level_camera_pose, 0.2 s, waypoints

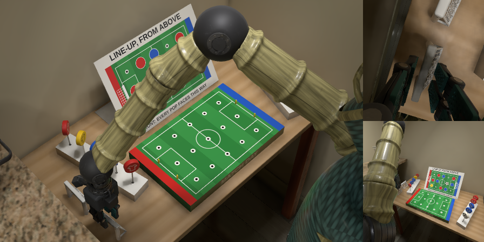R -210 1378 827, 0 100 0, 66 0 75, 29. Camera 1462, 0 76 65, 100 0 0
R448845457500600500566500575029

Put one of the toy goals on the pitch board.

R448845456500600500566500575029
